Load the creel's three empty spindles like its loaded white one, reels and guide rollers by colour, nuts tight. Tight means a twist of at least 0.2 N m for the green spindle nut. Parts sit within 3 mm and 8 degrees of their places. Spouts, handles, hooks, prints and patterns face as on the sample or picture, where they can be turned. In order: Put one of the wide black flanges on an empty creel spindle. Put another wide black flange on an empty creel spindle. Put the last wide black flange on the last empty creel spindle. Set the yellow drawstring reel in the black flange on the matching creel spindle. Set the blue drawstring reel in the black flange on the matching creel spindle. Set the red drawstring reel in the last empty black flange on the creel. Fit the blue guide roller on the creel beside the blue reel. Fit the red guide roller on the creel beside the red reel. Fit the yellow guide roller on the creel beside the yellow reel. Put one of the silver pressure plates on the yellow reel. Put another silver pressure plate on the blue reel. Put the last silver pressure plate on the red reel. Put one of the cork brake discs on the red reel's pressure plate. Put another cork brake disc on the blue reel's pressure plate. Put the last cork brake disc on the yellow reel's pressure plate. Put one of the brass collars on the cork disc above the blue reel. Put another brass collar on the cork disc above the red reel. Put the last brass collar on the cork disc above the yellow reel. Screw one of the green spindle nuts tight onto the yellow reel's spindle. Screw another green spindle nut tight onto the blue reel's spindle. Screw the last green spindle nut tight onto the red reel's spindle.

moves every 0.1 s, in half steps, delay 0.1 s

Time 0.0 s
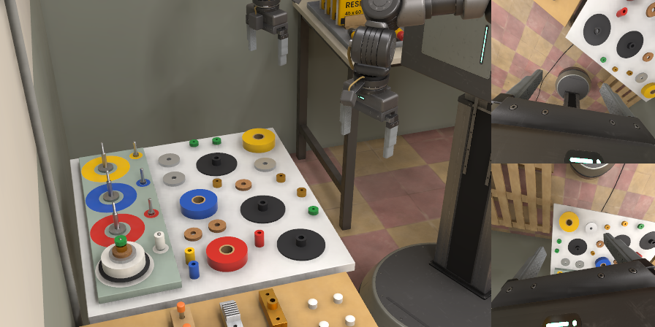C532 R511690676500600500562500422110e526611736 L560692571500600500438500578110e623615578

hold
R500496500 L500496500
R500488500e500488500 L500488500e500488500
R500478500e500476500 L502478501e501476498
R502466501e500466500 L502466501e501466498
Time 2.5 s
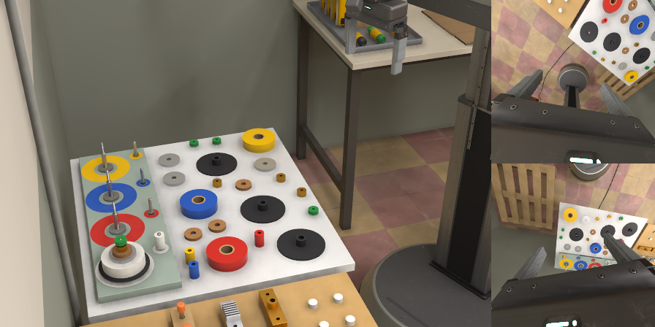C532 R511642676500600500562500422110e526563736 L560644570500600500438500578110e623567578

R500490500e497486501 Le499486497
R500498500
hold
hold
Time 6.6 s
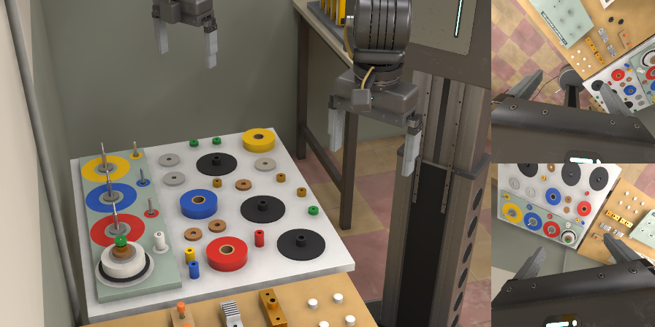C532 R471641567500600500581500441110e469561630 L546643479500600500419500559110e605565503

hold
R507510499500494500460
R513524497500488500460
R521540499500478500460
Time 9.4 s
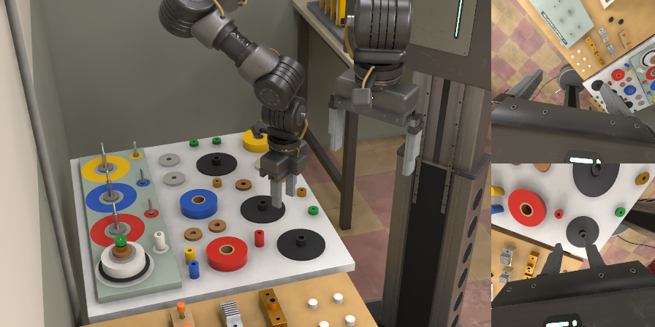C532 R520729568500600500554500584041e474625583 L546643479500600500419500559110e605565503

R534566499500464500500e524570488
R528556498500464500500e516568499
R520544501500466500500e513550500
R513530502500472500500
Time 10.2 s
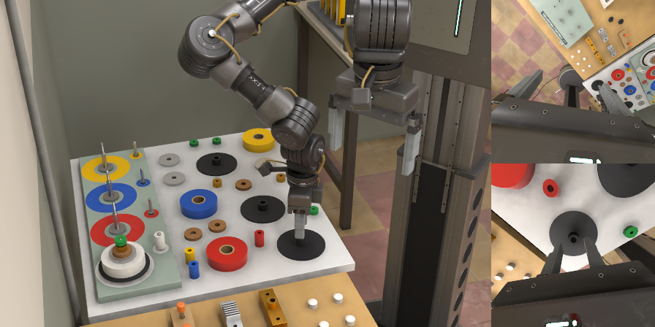C532 R527746568500600500518500598041e479641581 L546643479500600500419500559110e605566503

hold
hold
R502510501
R504524502
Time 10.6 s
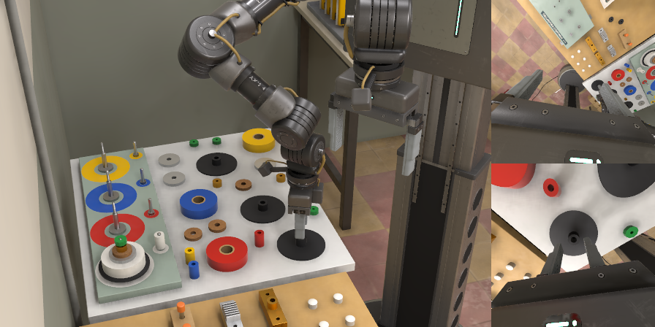C532 R527746567500600500518500598041e479641581 L546643479500600500419500559110e605566503

R504532502e503536511
R502534501e502544519
R499528502499500502500e501534516
R499520502
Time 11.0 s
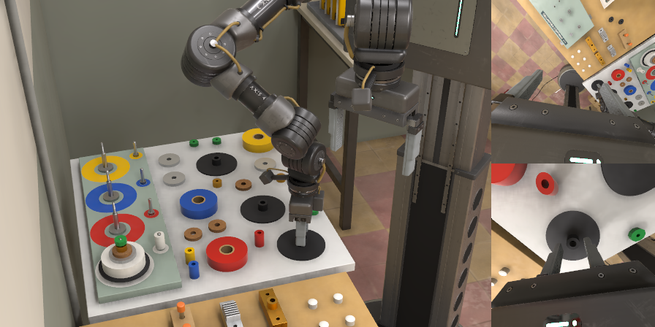C532 R528753568500600500518500598041e480649584 L546643479500600500419500559110e605565503

R500510500
hold
hold
R500500500500500500475
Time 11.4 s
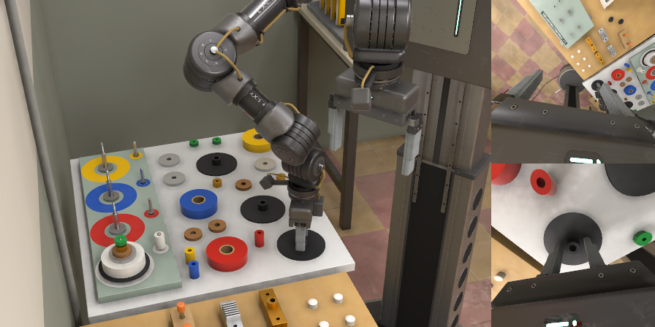C532 R528755568499600500518500598041e480650584 L546643479500600500419500559110e605565503

hold
hold
hold
hold
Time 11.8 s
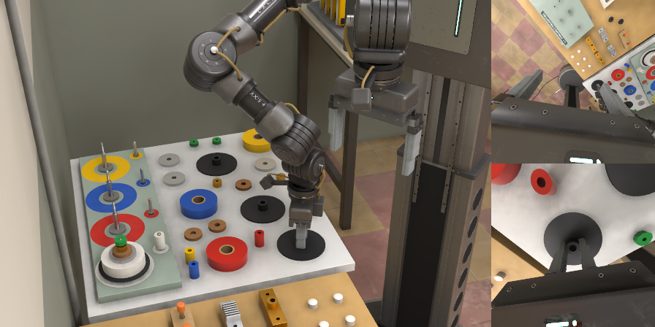C532 R528755568499600500518500598023e480650584 L546643479500600500419500559110e605565503

hold
R500500500500500500492
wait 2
R500480500500494500500
R497460501500488500500
R477442502500478500500
R453434505500470500500
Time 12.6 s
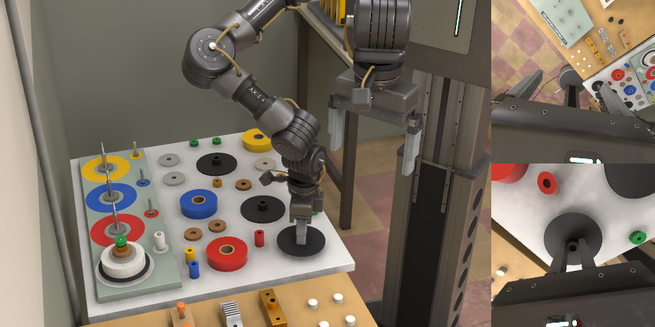C532 R527750568500600500511500599022e478644584 L546643479500600500419500559110e605565503

R427446508501468498500
R410462510501466498500e445442551
R401474510500466500500
R401480510500466500500e448470570
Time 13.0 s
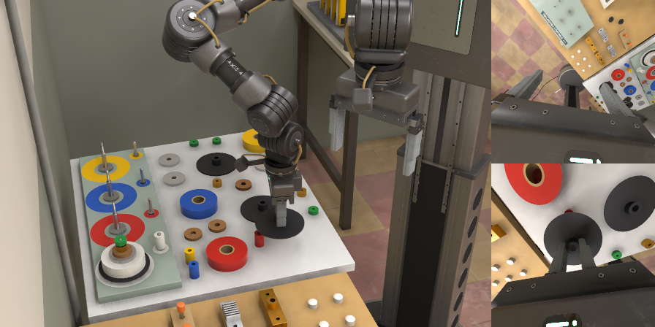C532 R510739569500600500486500599022e466631595 L546643479500600500419500559110e605565503

R399482509500466500500e451482578
R399484509500466500500e463482569
R399484509502466501500e470478559
R399484509499466502500e473486562
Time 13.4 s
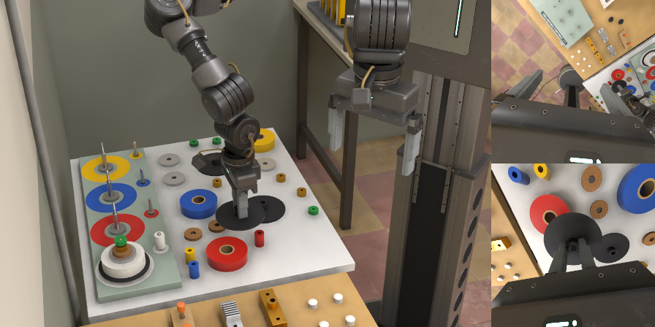C532 R488735571500600500462500592022e457627610 L546643479500600500419500559110e605565503

R399484509499466502500e476490560
R401484510500466500500e483484547
R399484509500466500500e487484538
R397482508500466500500e489494535
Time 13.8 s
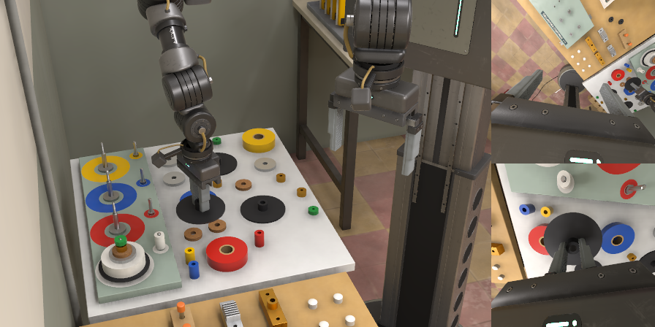C532 R466732574500600500440500580022e453624621 L546643480500600500419500559110e605565503

R399482509499466502500e492490525
R401484510501466503500
R399484509500464500500
R402486508500464500500
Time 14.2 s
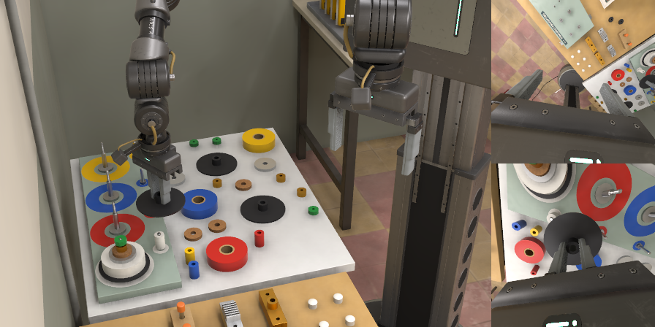C532 R444728576500600500421500562022e452622624 L546643480500600500419500559110e605565503

R407490506499466502500e502506492
R420494507499468502500e502518487
R444504508502472501500e505522485
R468508502502480501500e506520483
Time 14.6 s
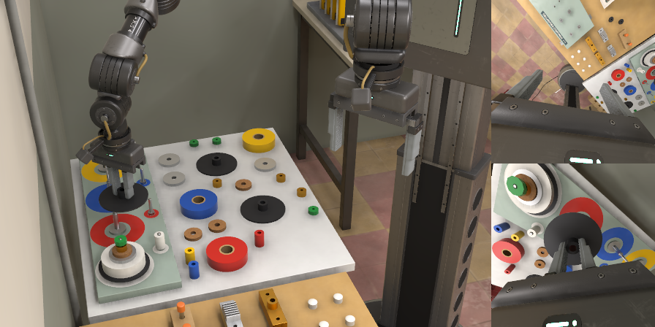C532 R425726577500600499409500541022e453624622 L546643479500600500419500559110e605565503

R487508500499490502500e501512494
hold
hold
hold
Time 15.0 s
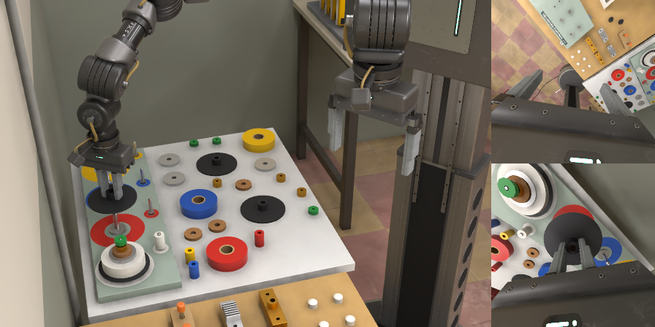C532 R422728577499600499406500534022e453625621 L546643479500600500419500559110e605565503

hold
hold
R499510502501498498500
R499522502
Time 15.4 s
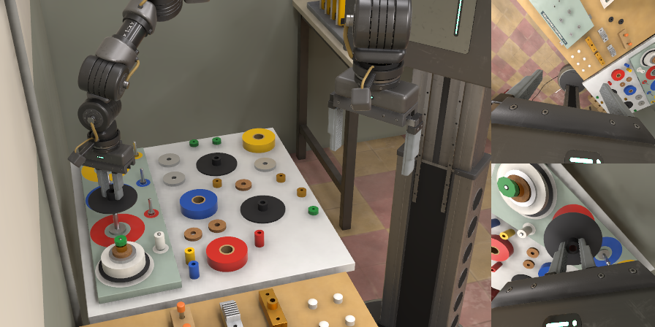C532 R422729578500600500406500534022e453626621 L546643479500600500419500559110e605565503

R502532501
R500536500
R500544500
R500548500
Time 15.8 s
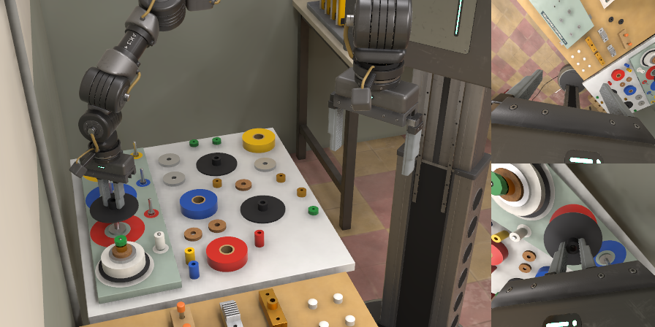C532 R422736578500600500406500534022e454630619 L546643479500600500419500559110e605565503

R501552498
R500550500
R502538501
R500524500
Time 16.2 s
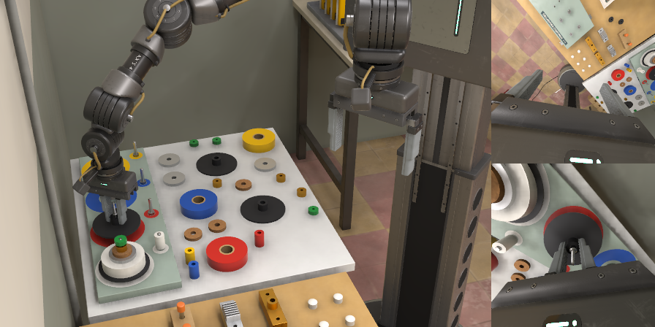C532 R422747578500600500406500534022e458640614 L546643479500600500419500559110e605565503

R500510500
hold
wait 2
R500500500500500500511
hold
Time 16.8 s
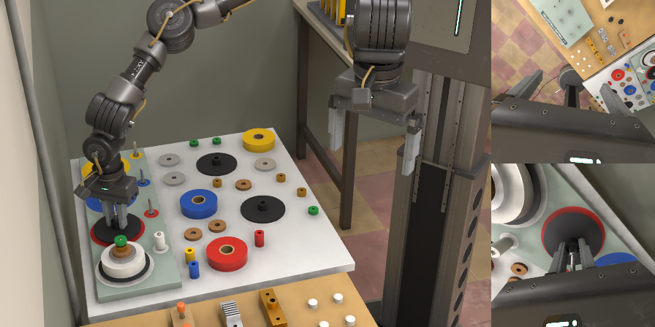C532 R422749578500600500406500534022e459642613 L546643479500600500419500559110e605565503

hold
hold
hold
hold
R502480501500500500507
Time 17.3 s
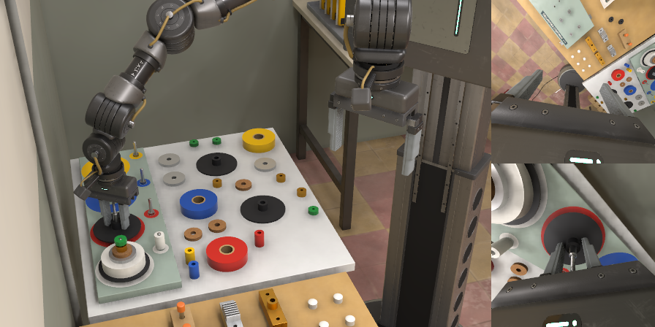C532 R422749578500600500406500534034e459642613 L546643479500600500419500559110e605565503

R502456501
R500428500
R502410501
R506400501500498500500
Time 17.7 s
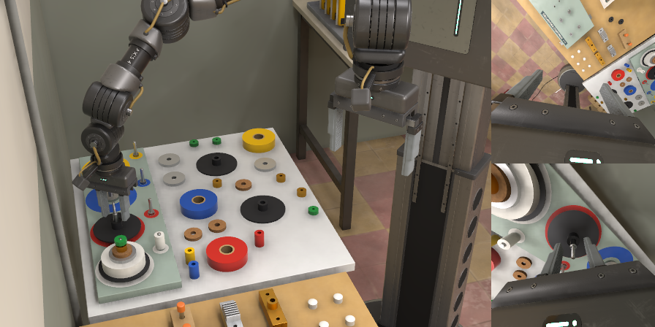C532 R422738578500600500406500534041e454631619 L546643479500600500419500559110e605565503

R515404505
R547436513
R580474523501498498500
R595506528
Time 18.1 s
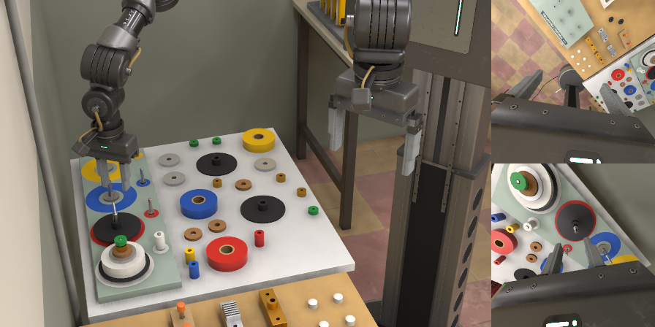C532 R429721580500600500405500533041e451620630 L546643479500600500419500559110e605565503

R597522529500498500500e493504537
R597532529e497510528
R598532528501498498500e499518515
R596532527501498498500e500518509
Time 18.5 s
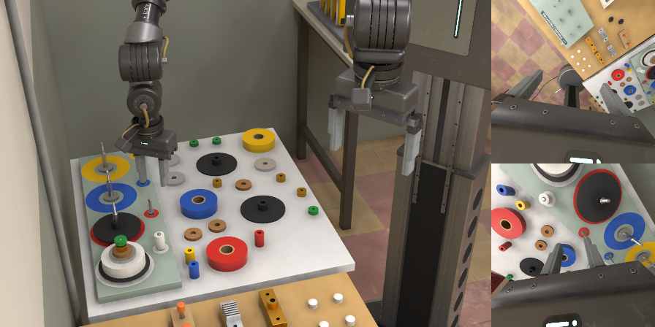C532 R448725585499600500405499531041e450621636 L546643480500600500419500559110e605566503

R596534527
R595534528500498500500
R595532528
R595532528501498498500
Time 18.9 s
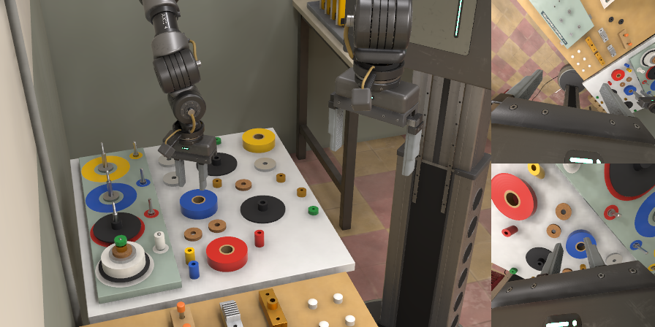C532 R471733592499600500405499530041e450628636 L546643479500600500419500559110e605566503

R596534527
R596534527500498500500
R594534528500498500500
R587534524e518548460
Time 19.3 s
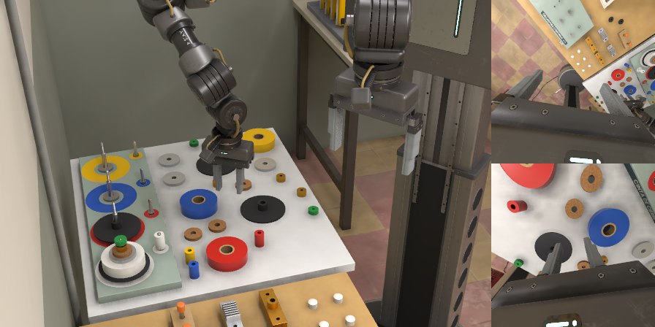C532 R492740598499600500404499529041e453638629 L546643479500600500419500559110e605566503

R575534520498498499500e520544461
R551530515
R527522509500498500500
R511512505
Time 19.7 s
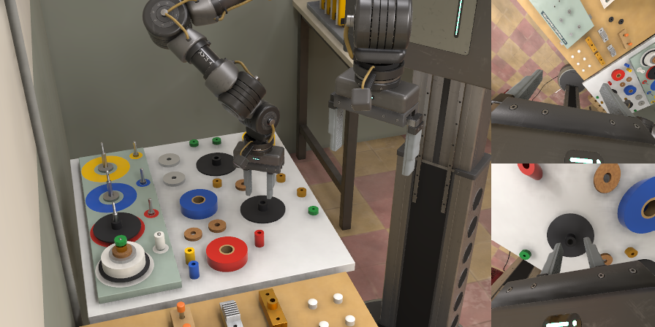C532 R506747601499600499404500528041e457646623 L546643479500600500419500559110e605566503

hold
R500500500
hold
hold
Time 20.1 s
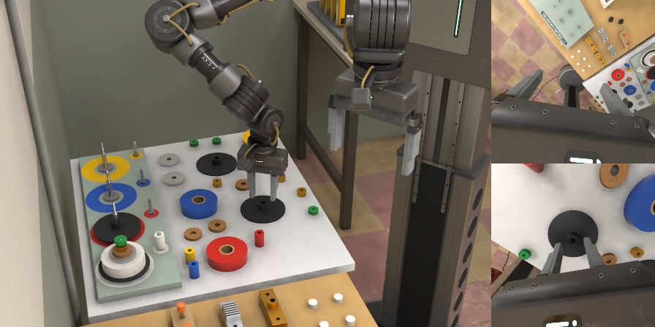C532 R507748602500600500404500527041e457646622 L546643480500600500419500559110e605566503

R500516500
R498532499
R499534502
R500528500
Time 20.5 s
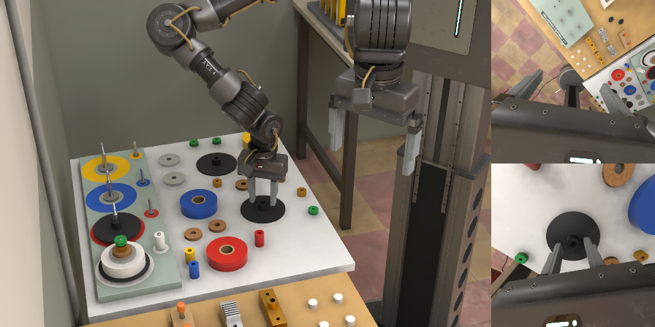C532 R506752602499600500404500527041e458649623 L546643479500600500419500559110e605566503

R500516500
hold
hold
R502500501500500500475
hold
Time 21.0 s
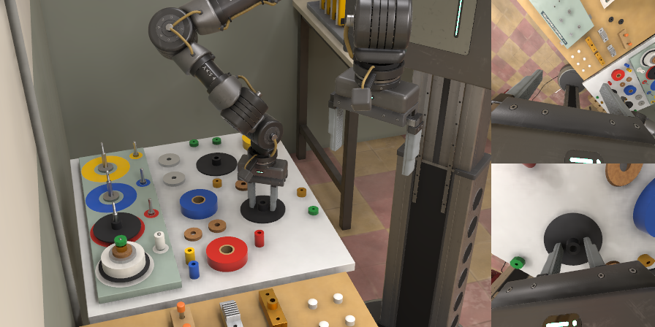C532 R506755602499600500404500527041e458651624 L546643479500600500419500559110e605566503

hold
hold
hold
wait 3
R490480502
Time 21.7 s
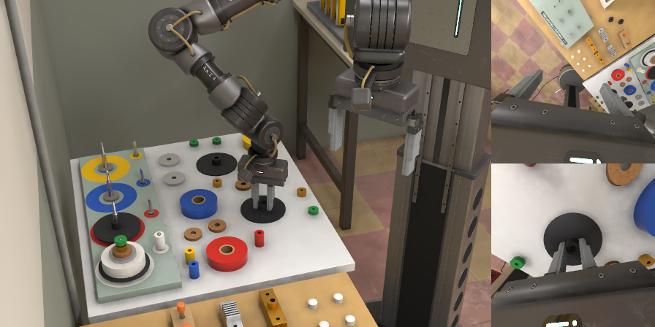C532 R507755602500600500404500527024e458651624 L546643479500600500419500559110e605566503

R477462502
R449452503
R422452507
R406456508
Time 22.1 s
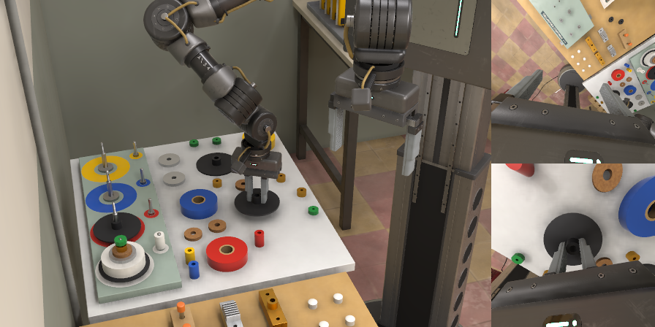C532 R498747602499600500404500527024e453641632 L546643479500600500419500559110e605566503

R399464509e479440568
R396470510
R394472509
R394472509
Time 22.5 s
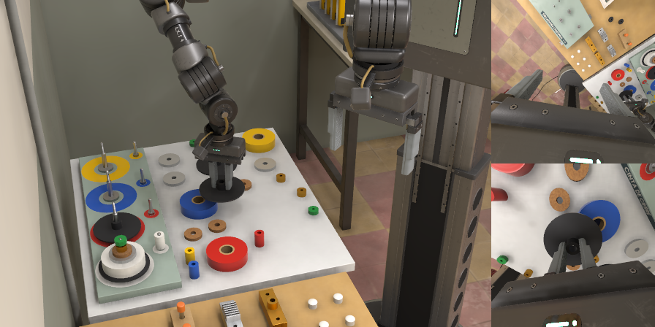C532 R479741604500600499404500527024e450632643 L546643480500600500419500559110e605565503

R393470508
R394472509
R394472509
R396472510
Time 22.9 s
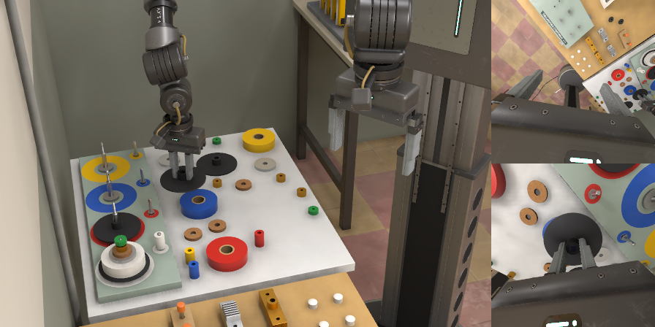C532 R453734607500600499404500527024e450625655 L546643480500600500419500559110e605566503

R397472508e498476499
R395474507e496484487
R394474506e497488480
R402482508
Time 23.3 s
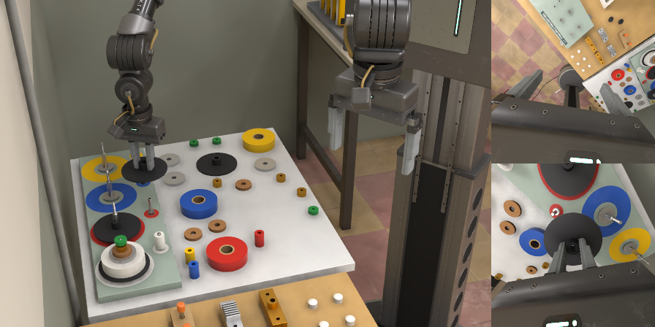C532 R430728609500600500404500527024e450621654 L546643480500600500419500559110e605566503

R411490507
R438506507
R467514503
R488510501
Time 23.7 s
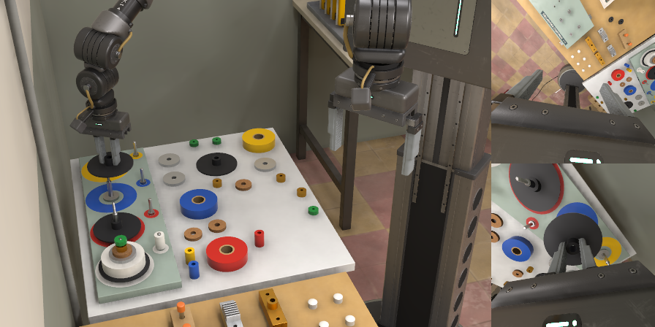C532 R415727610500600500404500527024e449622648 L546643480500600500419500559110e605565503

R497502501
hold
hold
hold
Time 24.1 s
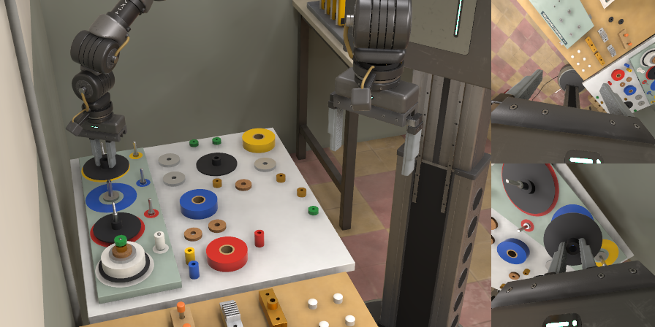C532 R413728610499600500404499527024e449623647 L546643479500600500419500559110e605565503

R500500500501500498500
hold
hold
R503510499
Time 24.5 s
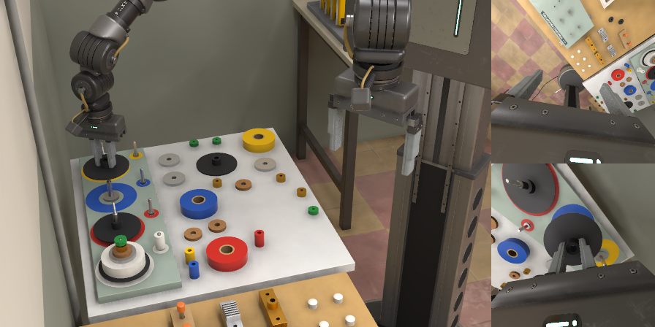C532 R413728610500600500404500527024e449624646 L546643479500600500419500559110e605565503

R503522499
R500532500
R500536500
R500544500
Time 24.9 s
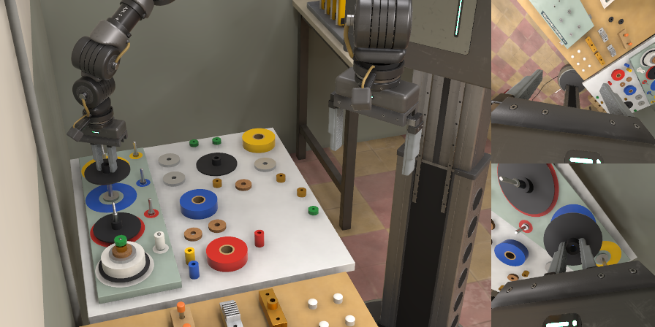C532 R413734610500600500404500527024e450628644 L546643480500600500419500559110e605565503

R500550500
R500550500
R500548500
R500536500
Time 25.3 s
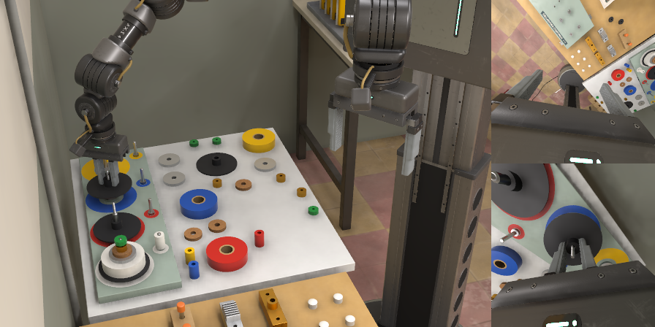C532 R413743610500600500404500527024e451634641 L546643479500600500419500559110e605565503

R502524501
R502510501
hold
hold
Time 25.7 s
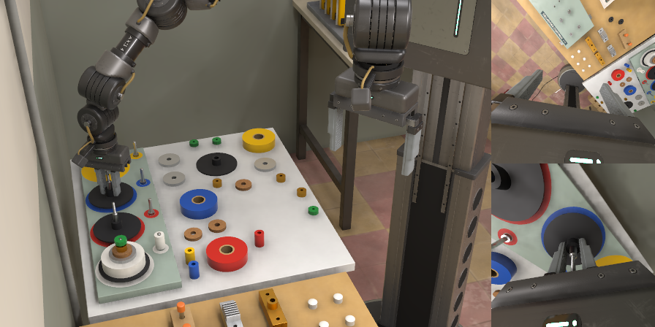C532 R413749610500600500404500527024e452638638 L546643479500600500419500559110e605565503

R500500500
R500500500500502500510
hold
R500500500500500500500
hold
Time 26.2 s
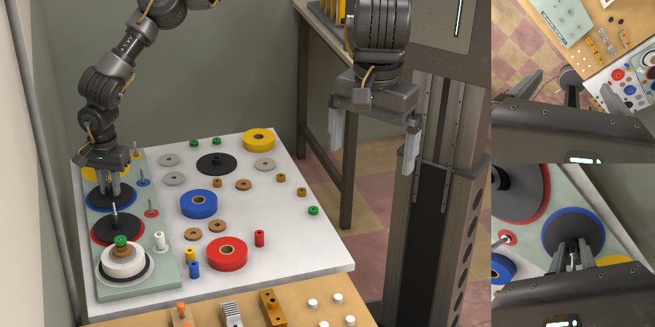C532 R413749610500600500404500528033e452638638 L546643479500600500419500559110e605565503

hold
hold
R500480500500500500507
R500456500
R500428500
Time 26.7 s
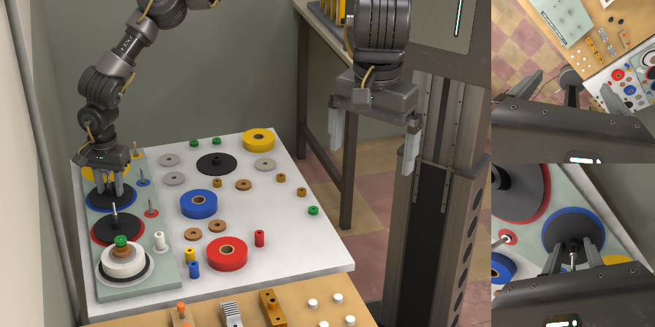C532 R413746610500600500404500527041e451635640 L546643479500600500419500559110e605565503

R502410501
R507400504
R515404510
R542440528
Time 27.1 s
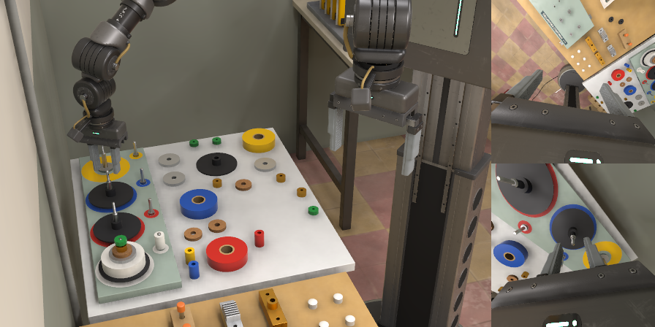C532 R414727611500600500404500527041e449621650 L546643479500600500419500559110e605565503

R569480546
R583510558
R584528561
R583536558
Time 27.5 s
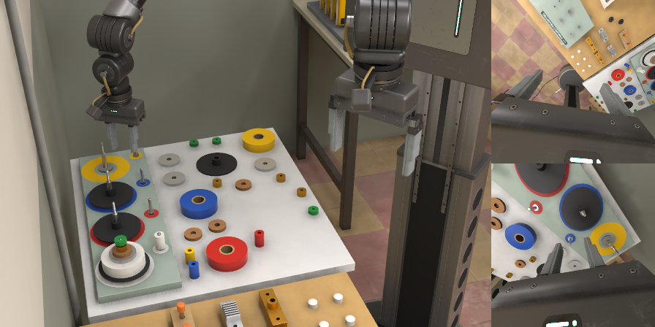C532 R426722619499600500404499527041e451620664 L546643479500600500419500559110e605566503

R585538554
R583536553
R582536555
R581536557
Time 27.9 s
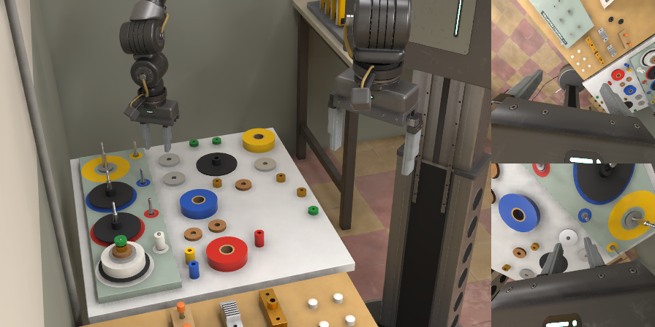C532 R446731632500600500404500528041e456623681 L546643479500600500419500559110e605565503

R581536557
R582538555
R580540554
R573538551
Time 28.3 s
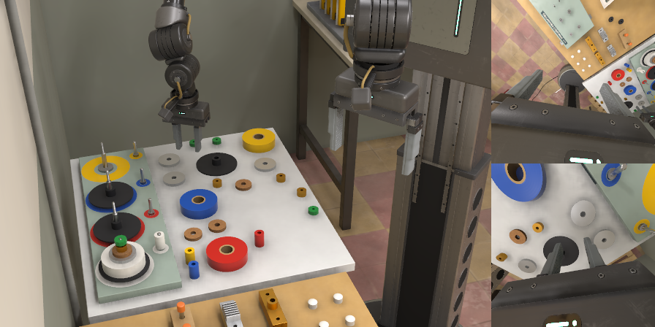C532 R464740645500600500404500528041e459626688 L546643480500600500419500559110e605565503

R562536541
R542530528e506514510
R523522516e505514507
R510512507
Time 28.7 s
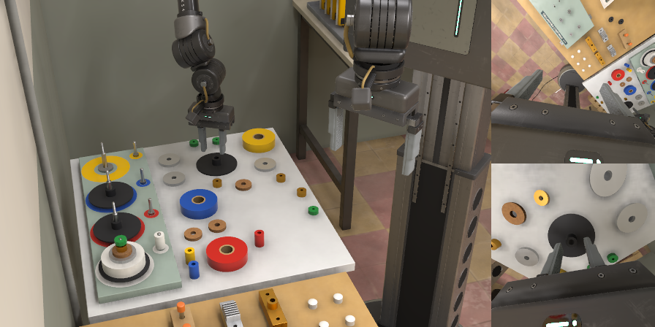C532 R475747652500600500404500528041e461629690 L546643480500600500419500559110e605565503

hold
hold
hold
R500516500
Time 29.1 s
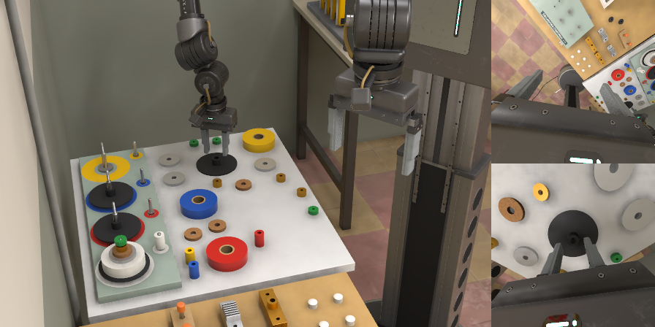C532 R476748653500600500404500528041e461629690 L546643479500600500419500559110e605565503

R500534500
R500536500
R500528500
R500514500
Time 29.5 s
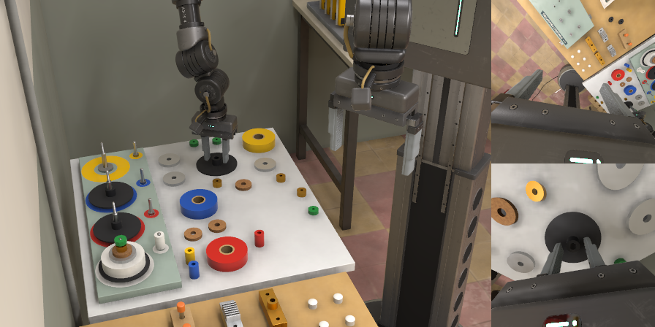C532 R476755653500600500404500528041e460634686 L546643479500600500419500559110e605565503

hold
hold
R501500498500498500475
hold
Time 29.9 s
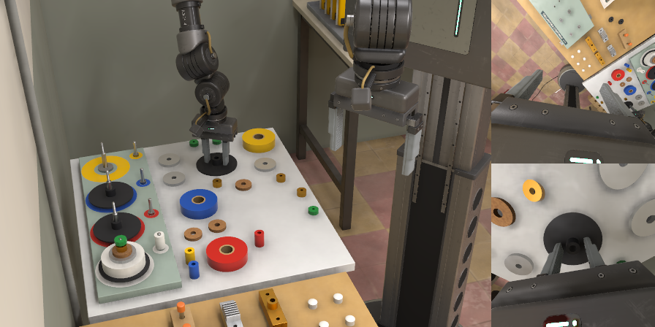C532 R476755653500600500404500527041e459634686 L546643480500600500419500559110e605565503

R500500500
hold
hold
hold
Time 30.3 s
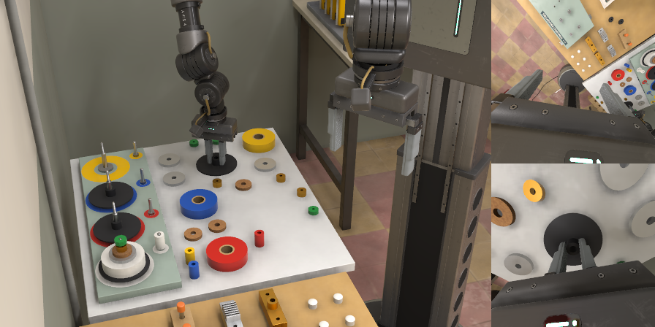C532 R476755653500600500404500527023e459634686 L546643479500600500419500559110e605565503

hold
R500500500500500500492
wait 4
R496482498
R487462498
